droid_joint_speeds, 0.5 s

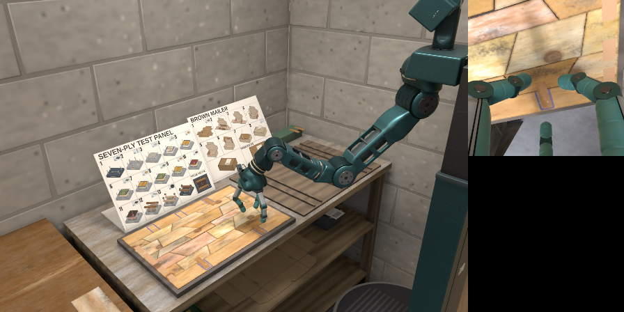R joints -59 41 83 -10 -84 -170, 385 469 81, 3 -1 -100, -69 -72 -2, 66, tips 0 -29 153, 23 13 152, -60 35 152. Torso joints 595. Base. Camera -466 1303 867, 67 -60 -44, -68 -74 -3

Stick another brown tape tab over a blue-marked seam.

[0.00, 0.00, 0.00, 0.00, 0.00, 0.00, 0.64, 0.000, 0.005, -0.001, 0.003, 0.003, 0.002, 0.022, -0.013, 0.000, 0.000, 0.000, 0.000, 0.000]
